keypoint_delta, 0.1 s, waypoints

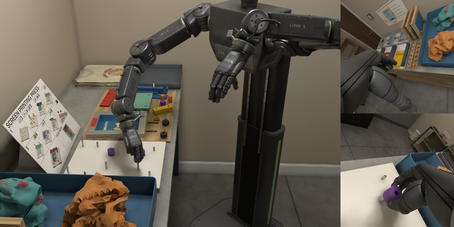R -147 875 1240, -1 100 0, 43 1 -90, 21, tips 12 23 104, 21 57 105, 5 56 105, -9 35 47, -18 35 43. L 142 470 972, 0 100 0, 75 0 66, 81, tips 13 10 103, 18 -89 104, 3 -90 105, -11 -90 102, -24 -88 86. Base. Camera 962, -1 48 88, 100 2 0

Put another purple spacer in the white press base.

R501506500505500487493500512t502518493i498489497m500490496r501499501l501499501 L499500500 B500500500
